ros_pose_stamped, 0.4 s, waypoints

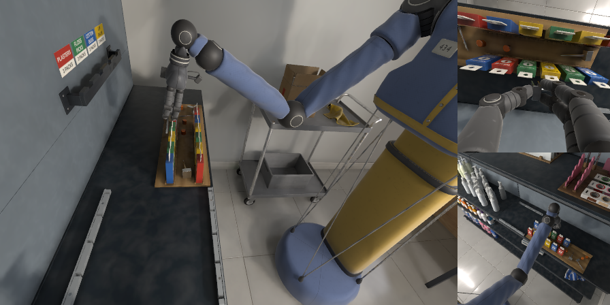R 949 -277 177, 18 -2 -98, 4 100 -2, 10, tips 0 -12 177, 15 21 179, -15 21 179. Base. Camera 974 443 583, -29 -73 -63, -96 25 14
pose: {position: {x: 0.9490, y: -0.2766, z: 0.1770}, orientation: {x: 0.018, y: 0.995, z: -0.010, w: 0.093}}
gripper: {position: 0.0103}
thumb: {thumb_x: 0.0000, thumb_y: -0.0117, thumb_z: 0.1766}
index: {index_x: 0.0152, index_y: 0.0213, index_z: 0.1793}
middle: {middle_x: -0.0152, middle_y: 0.0209, middle_z: 0.1793}
base: {forward: 0.0000, left: 0.0000, turn_left: 0.000}

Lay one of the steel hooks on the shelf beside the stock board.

pose: {position: {x: 1.0410, y: -0.2617, z: 0.1363}, orientation: {x: 0.018, y: 1.000, z: -0.002, w: 0.025}}
gripper: {position: 0.0000}
thumb: {thumb_x: 0.0000, thumb_y: 0.0107, thumb_z: 0.1645}
index: {index_x: 0.0152, index_y: 0.0043, index_z: 0.1734}
middle: {middle_x: -0.0152, middle_y: 0.0040, middle_z: 0.1735}
base: {forward: 0.0000, left: -0.0001, turn_left: 0.000}
